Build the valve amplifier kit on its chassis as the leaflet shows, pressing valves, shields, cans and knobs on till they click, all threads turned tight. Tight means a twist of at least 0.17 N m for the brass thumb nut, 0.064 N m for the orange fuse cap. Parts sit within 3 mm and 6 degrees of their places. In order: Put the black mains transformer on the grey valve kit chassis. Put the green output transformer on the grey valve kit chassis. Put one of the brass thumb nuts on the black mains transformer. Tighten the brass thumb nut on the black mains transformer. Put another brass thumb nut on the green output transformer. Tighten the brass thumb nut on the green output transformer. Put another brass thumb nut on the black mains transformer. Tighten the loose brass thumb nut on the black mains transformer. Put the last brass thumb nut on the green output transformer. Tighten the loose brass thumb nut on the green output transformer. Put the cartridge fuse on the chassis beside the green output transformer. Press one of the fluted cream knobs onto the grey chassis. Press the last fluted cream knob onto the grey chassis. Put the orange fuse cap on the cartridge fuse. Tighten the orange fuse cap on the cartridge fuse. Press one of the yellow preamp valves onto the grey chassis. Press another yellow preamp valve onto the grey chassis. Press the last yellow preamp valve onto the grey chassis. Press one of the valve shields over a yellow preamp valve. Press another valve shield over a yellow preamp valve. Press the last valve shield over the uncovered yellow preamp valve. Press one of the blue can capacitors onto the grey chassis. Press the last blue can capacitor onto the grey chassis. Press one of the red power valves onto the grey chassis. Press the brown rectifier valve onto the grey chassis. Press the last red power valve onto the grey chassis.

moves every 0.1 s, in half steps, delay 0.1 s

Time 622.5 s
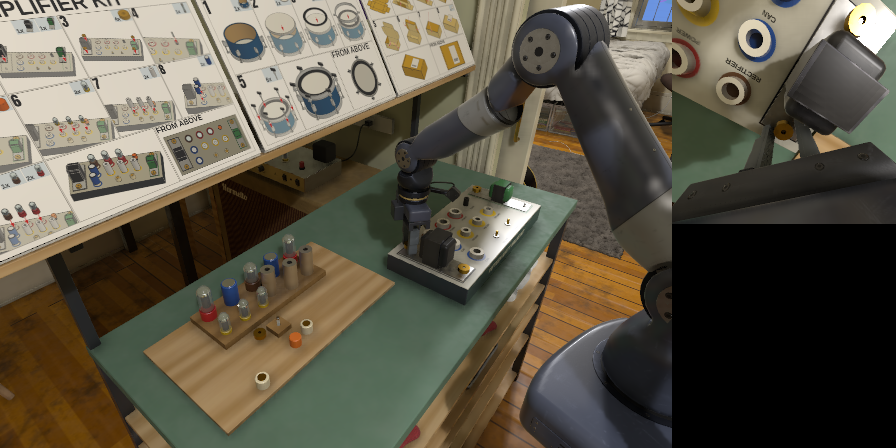C533 R541647455500600500534500406030e578529406

R502498499498386501500
R502498499501388502500
R502500499501386502500
R502498499500386500500
R502498499498388501500
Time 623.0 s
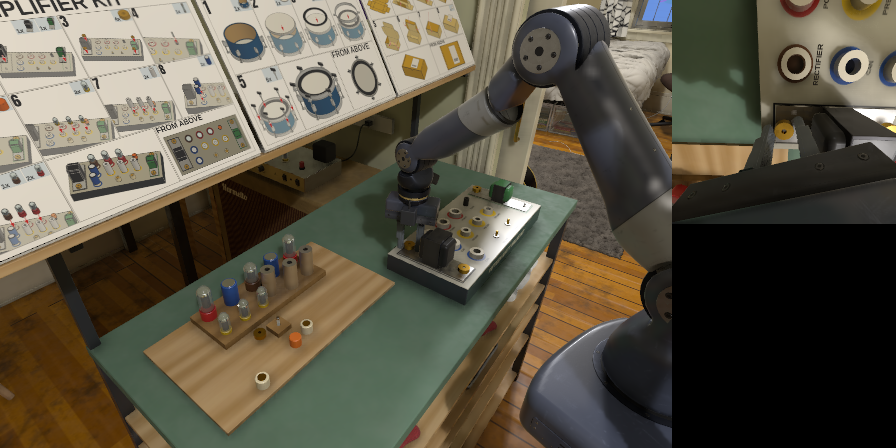C533 R541647455500600500599500485030e578529406

R502498499498396501500
R503500500500434500500
hold
R502498499500496500500
hold
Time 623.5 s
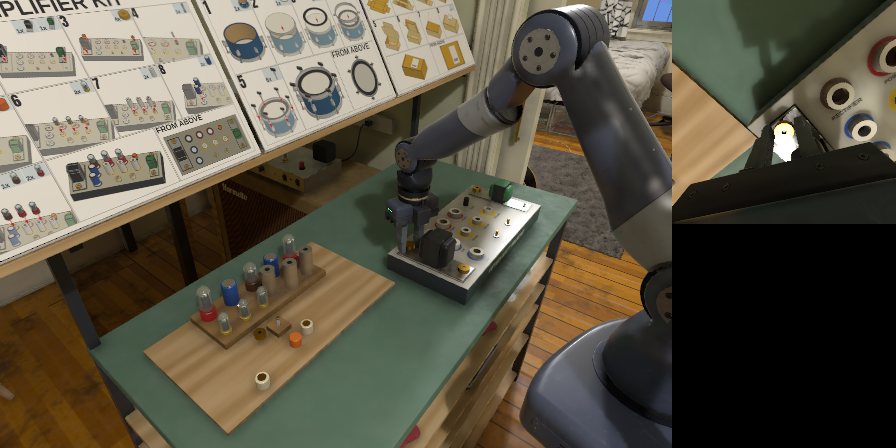C533 R541647455500600500590500544030e578529406

hold
R502498499500548500482
R502498499500594500500
R503500500502612499500
R502500499502612499500
